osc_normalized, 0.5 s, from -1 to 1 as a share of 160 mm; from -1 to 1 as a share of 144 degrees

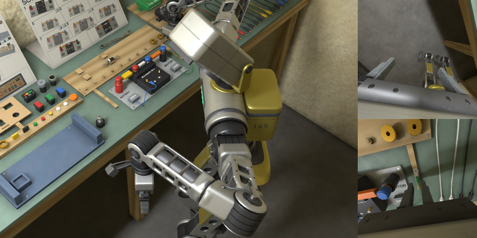R 160 -514 908, -7 8 -99, -70 -71 -1, 19. L 293 312 1115, 0 0 -100, 0 -100 0, 110. Base. Camera 277 1031 2279, -6 -64 -76, -100 5 4

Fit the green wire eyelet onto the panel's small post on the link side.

[-0.004, -0.010, -0.137, 0.000, 0.000, -0.010, 0.66, 0.000, 0.000, 0.000, 0.000, 0.000, 0.000, -1.00, 0.000, 0.000, 0.000]
